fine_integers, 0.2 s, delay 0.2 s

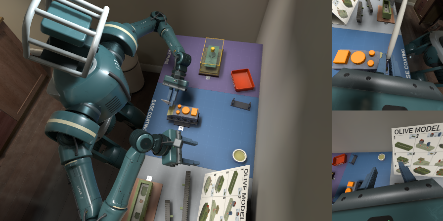R 458 -172 1070, 74 19 -64, 24 -97 -1, 60. L 296 96 918, -14 -81 -56, -98 18 -1, 10. Base. Camera 499 -440 1849, -20 46 -87, 97 24 -9
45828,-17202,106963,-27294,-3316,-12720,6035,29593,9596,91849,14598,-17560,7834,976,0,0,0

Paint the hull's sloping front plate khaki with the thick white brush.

45828,-17209,106978,-27292,-3313,-12720,6035,32396,8186,94902,15069,-17059,8356,14,-19,10,0
